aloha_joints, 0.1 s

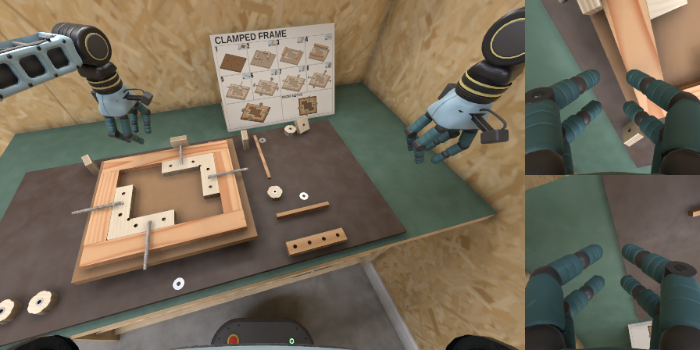R joints 115 70 -103 104 101 -98 -57, 449 -343 197, 0 1 -100, 0 100 1, 17, tips 19 -17 131, 19 17 132, -19 16 131, -19 -16 131. L joints 110 44 -118 67 109 -83 10, 575 336 135, 0 -1 -100, -99 14 0, 24, tips 19 21 131, 19 -20 130, -19 -19 130, -19 20 130. Torso joints 685. Base. Head 0 52. Camera 129 0 528, 61 0 -79, 0 -100 0
[1.913, 0.769, -2.051, 1.167, 1.898, -1.450, 0.180, 0.21, 0.019, 0.021, 0.131, 0.019, -0.020, 0.130, -0.019, -0.019, 0.130, -0.019, 0.020, 0.130, 2.010, 1.230, -1.795, 1.811, 1.760, -1.715, -0.997, 0.15, 0.019, -0.017, 0.131, 0.019, 0.017, 0.132, -0.019, 0.016, 0.131, -0.019, -0.016, 0.131, 0.685, 0.000, 0.000, 0.000, -0.001, 0.907]

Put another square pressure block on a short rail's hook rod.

[1.874, 0.881, -2.029, 1.101, 1.847, -1.463, -0.268, 0.24, 0.019, 0.022, 0.131, 0.019, -0.022, 0.131, -0.019, -0.021, 0.131, -0.019, 0.022, 0.131, 2.010, 1.229, -1.795, 1.810, 1.759, -1.716, -0.996, 0.16, 0.019, -0.017, 0.131, 0.019, 0.017, 0.132, -0.019, 0.016, 0.131, -0.019, -0.017, 0.131, 0.685, 0.000, 0.000, 0.000, 0.001, 0.908]
